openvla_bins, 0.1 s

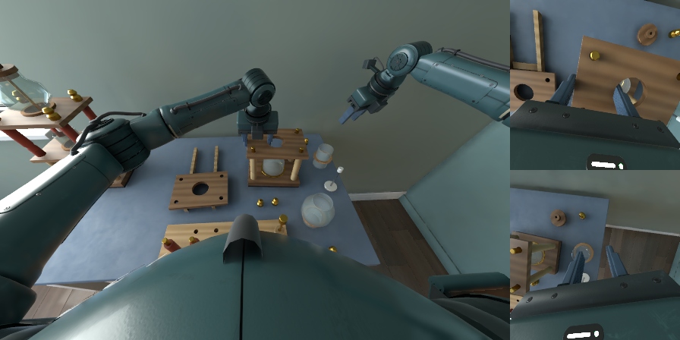R 319 -176 577, -14 36 92, 92 -30 25, 40. L 8 -92 564, 1 42 91, 100 1 -1, 65. Base. Head -3 50. Camera 532, 0 -64 -77

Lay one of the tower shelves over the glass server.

128 128 128 128 128 128 94 128 129 129 128 128 128 138 128 128 128 128 128
